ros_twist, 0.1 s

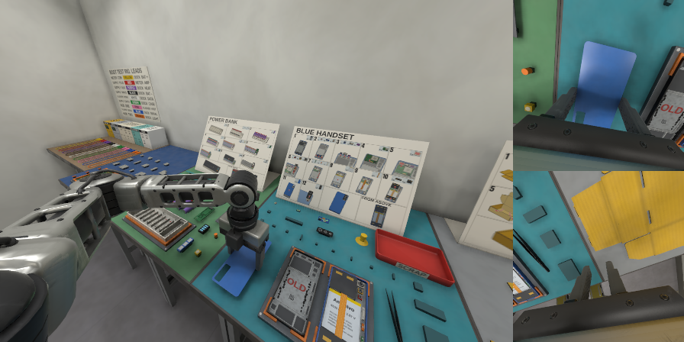R 321 -258 83, 0 0 -100, -19 -98 0, 28. L 358 220 23, 0 1 -100, -2 -100 -1, 76. Base. Camera 119 46 422, 77 45 -46, 50 -87 0

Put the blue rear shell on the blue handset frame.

right_twist: {linear: {x: 0.000, y: 0.000, z: 0.000}, angular: {x: 0.00, y: 0.00, z: 0.00}}
right_gripper: {position: 0.028}
left_twist: {linear: {x: 0.003, y: -0.034, z: 0.062}, angular: {x: 0.00, y: -0.01, z: -0.48}}
left_gripper: {position: 0.070}
cmd_vel: {linear: {x: 0.000, y: 0.000}, angular: {z: 0.00}}
